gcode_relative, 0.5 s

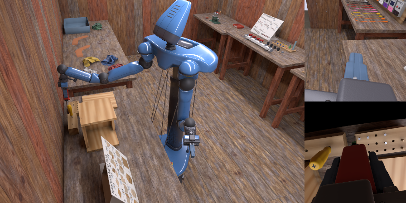R 658 -549 241, 10 -2 -99, -40 -92 -2, 46. L 402 554 248, 67 69 -27, 72 -70 0, 0. Base. Camera 1199 1022 1300, -56 -58 -60, -73 69 2

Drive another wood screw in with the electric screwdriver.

T1 G91 G1 X-3.6 Y-4.9 Z-11.1 A1.3 B5.1 C-1.2 S36.2
T2 G91 G1 X0.0 Y0.0 Z0.0 A0.0 B0.0 C0.0 S0.2
